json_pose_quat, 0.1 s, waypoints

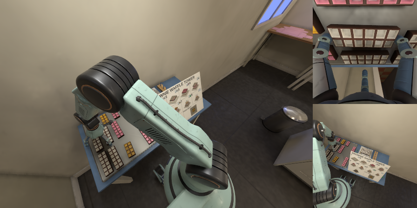R 427 324 30, 0 18 -98, -87 49 9, 142, tips 0 -86 144, 68 41 146, -65 37 148. Base. Camera 32 166 700, 48 -36 -80, -60 -80 0
{"arm": {"position": [0.427, 0.324, 0.030], "rotation": [0.043, -0.499, 0.862, 0.078], "gripper": 0.142, "thumb": [0.000, -0.086, 0.144], "index": [0.068, 0.041, 0.146], "middle": [-0.065, 0.037, 0.148]}, "base": [0.000, 0.000, 0.000]}

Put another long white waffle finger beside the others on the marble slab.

{"arm": {"position": [0.427, 0.324, 0.037], "rotation": [0.044, -0.499, 0.862, 0.078], "gripper": 0.140, "thumb": [0.000, -0.084, 0.145], "index": [0.066, 0.038, 0.147], "middle": [-0.065, 0.037, 0.147]}}
